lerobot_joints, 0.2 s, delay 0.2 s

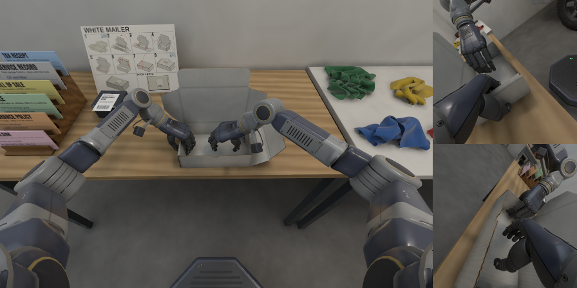R joints 32 63 -81 79 82 -61 -48, 527 -33 820, 14 -1 -99, 10 100 1, 57, tips 15 11 125, 21 83 126, 4 83 126, -12 81 121, -28 85 110. L joints 31 63 -71 55 97 -84 -74, 531 129 800, -13 -3 -99, 5 100 -3, 11, tips 16 -38 122, 20 -64 125, 4 -64 125, -12 -63 121, -27 -61 109. Torso joints 521. Base. Head 0 52. Camera 110 0 1376, 62 0 -79, 0 -100 0
{"right_j1.pos": 31.8, "right_j2.pos": 63.1, "right_j3.pos": -80.6, "right_j4.pos": 78.8, "right_j5.pos": 82.5, "right_j6.pos": -60.5, "right_j7.pos": -47.9, "right_grip.pos": 59, "right_thumb_x.pos": 14.9, "right_thumb_y.pos": 11.2, "right_thumb_z.pos": 124.6, "right_index_x.pos": 20.8, "right_index_y.pos": 83.4, "right_index_z.pos": 125.7, "right_middle_x.pos": 4.1, "right_middle_y.pos": 83.0, "right_middle_z.pos": 125.6, "right_ring_x.pos": -12.2, "right_ring_y.pos": 81.3, "right_ring_z.pos": 121.3, "right_little_x.pos": -27.5, "right_little_y.pos": 85.1, "right_little_z.pos": 109.5, "left_j1.pos": 31.2, "left_j2.pos": 62.8, "left_j3.pos": -71.0, "left_j4.pos": 54.9, "left_j5.pos": 96.5, "left_j6.pos": -83.8, "left_j7.pos": -73.8, "left_grip.pos": 11, "left_thumb_x.pos": 15.9, "left_thumb_y.pos": -37.7, "left_thumb_z.pos": 122.5, "left_index_x.pos": 20.1, "left_index_y.pos": -63.8, "left_index_z.pos": 125.5, "left_middle_x.pos": 3.7, "left_middle_y.pos": -63.5, "left_middle_z.pos": 124.7, "left_ring_x.pos": -12.2, "left_ring_y.pos": -62.9, "left_ring_z.pos": 121.0, "left_little_x.pos": -26.9, "left_little_y.pos": -60.8, "left_little_z.pos": 108.8, "t1.pos": 521.2, "forward.pos": 0.0, "left.pos": 0.0, "turn_left.pos": 0.0, "pan.pos": -0.1, "tilt.pos": 51.6}

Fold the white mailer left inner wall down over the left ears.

{"right_j1.pos": 31.0, "right_j2.pos": 60.3, "right_j3.pos": -81.8, "right_j4.pos": 75.5, "right_j5.pos": 81.9, "right_j6.pos": -58.6, "right_j7.pos": -52.8, "right_grip.pos": 53, "right_thumb_x.pos": 14.9, "right_thumb_y.pos": 13.6, "right_thumb_z.pos": 124.6, "right_index_x.pos": 20.7, "right_index_y.pos": 80.1, "right_index_z.pos": 125.8, "right_middle_x.pos": 4.1, "right_middle_y.pos": 79.7, "right_middle_z.pos": 125.6, "right_ring_x.pos": -12.2, "right_ring_y.pos": 80.5, "right_ring_z.pos": 121.3, "right_little_x.pos": -27.5, "right_little_y.pos": 82.8, "right_little_z.pos": 109.5, "left_j1.pos": 31.2, "left_j2.pos": 62.8, "left_j3.pos": -70.9, "left_j4.pos": 54.7, "left_j5.pos": 96.6, "left_j6.pos": -83.8, "left_j7.pos": -73.9, "left_grip.pos": 0, "left_thumb_x.pos": 17.2, "left_thumb_y.pos": -57.0, "left_thumb_z.pos": 114.9, "left_index_x.pos": 19.8, "left_index_y.pos": -46.3, "left_index_z.pos": 119.3, "left_middle_x.pos": 4.1, "left_middle_y.pos": -56.4, "left_middle_z.pos": 121.8, "left_ring_x.pos": -12.1, "left_ring_y.pos": -61.7, "left_ring_z.pos": 120.8, "left_little_x.pos": -26.8, "left_little_y.pos": -60.6, "left_little_z.pos": 108.7, "t1.pos": 521.3, "forward.pos": 0.0, "left.pos": 0.0, "turn_left.pos": 0.0, "pan.pos": 0.0, "tilt.pos": 51.6}
